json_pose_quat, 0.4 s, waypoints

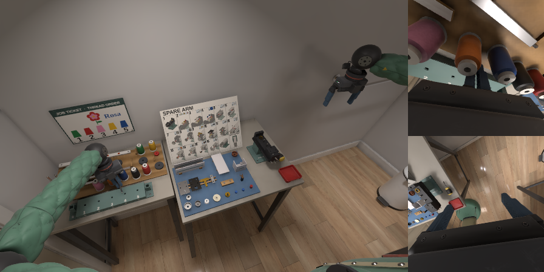R 755 -341 1189, 0 0 -100, 0 -100 0, 110. L 649 711 878, -20 -18 -96, 47 -88 7, 6. Base. Camera 125 361 1722, 68 -9 -73, -13 -99 0
{"right": {"position": [0.755, -0.341, 1.189], "rotation": [0.001, 1.000, 0.000, -0.001], "gripper": 0.110}, "left": {"position": [0.649, 0.711, 0.878], "rotation": [0.064, 0.962, 0.237, -0.117], "gripper": 0.006}, "base": [0.000, 0.000, 0.000]}

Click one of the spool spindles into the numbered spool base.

{"left": {"position": [0.644, 0.708, 0.900], "rotation": [0.056, 0.966, 0.236, -0.088], "gripper": 0.000}}
